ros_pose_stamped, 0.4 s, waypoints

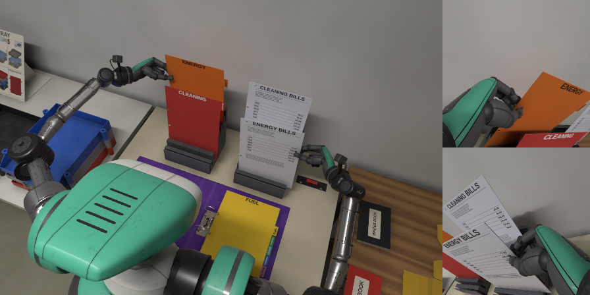R 592 -267 247, 10 91 -39, 99 -12 -2, 0, tips 16 41 123, 25 51 125, 9 52 124, -10 42 57, -21 37 55. L 680 234 347, 16 -91 -37, -98 -11 -16, 0, tips 15 -42 124, 23 -53 125, 4 -52 125, -10 -40 62, -20 -37 56. Base. Camera -153 -252 1137, 59 20 -78, 35 -94 2
right_pose: {position: {x: 0.5919, y: -0.2674, z: 0.2466}, orientation: {x: -0.628, y: -0.550, z: -0.407, w: 0.370}}
right_gripper: {position: 0.0000}
right_thumb: {thumb_x: 0.0156, thumb_y: 0.0413, thumb_z: 0.1235}
right_index: {index_x: 0.0253, index_y: 0.0515, index_z: 0.1251}
right_middle: {middle_x: 0.0088, middle_y: 0.0521, middle_z: 0.1244}
right_ring: {ring_x: -0.0103, ring_y: 0.0420, ring_z: 0.0566}
right_little: {little_x: -0.0205, little_y: 0.0373, little_z: 0.0555}
left_pose: {position: {x: 0.6799, y: 0.2340, z: 0.3474}, orientation: {x: 0.585, y: -0.586, z: 0.460, w: 0.320}}
left_gripper: {position: 0.0000}
left_thumb: {thumb_x: 0.0150, thumb_y: -0.0421, thumb_z: 0.1236}
left_index: {index_x: 0.0234, index_y: -0.0525, index_z: 0.1247}
left_middle: {middle_x: 0.0043, middle_y: -0.0521, middle_z: 0.1249}
left_ring: {ring_x: -0.0095, ring_y: -0.0401, ring_z: 0.0616}
left_little: {little_x: -0.0199, little_y: -0.0371, little_z: 0.0562}
base: {forward: 0.0000, left: 0.0000, turn_left: 0.000}

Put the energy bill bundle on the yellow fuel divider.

right_pose: {position: {x: 0.5951, y: -0.2757, z: 0.3029}, orientation: {x: -0.615, y: -0.533, z: -0.431, w: 0.391}}
right_thumb: {thumb_x: 0.0197, thumb_y: 0.0702, thumb_z: 0.1084}
right_index: {index_x: 0.0198, index_y: 0.0369, index_z: 0.1183}
right_middle: {middle_x: 0.0045, middle_y: 0.0389, middle_z: 0.1171}
right_ring: {ring_x: -0.0106, ring_y: 0.0421, ring_z: 0.0560}
right_little: {little_x: -0.0197, little_y: 0.0374, little_z: 0.0559}
left_pose: {position: {x: 0.6757, y: 0.2458, z: 0.4008}, orientation: {x: 0.575, y: -0.571, z: 0.475, w: 0.345}}
left_thumb: {thumb_x: 0.0192, thumb_y: -0.0706, thumb_z: 0.1085}
left_index: {index_x: 0.0208, index_y: -0.0397, index_z: 0.1185}
left_middle: {middle_x: 0.0051, middle_y: -0.0375, middle_z: 0.1168}
left_ring: {ring_x: -0.0097, ring_y: -0.0403, ring_z: 0.0615}
left_little: {little_x: -0.0192, little_y: -0.0370, little_z: 0.0561}
base: {forward: 0.0000, left: -0.0001, turn_left: 0.000}
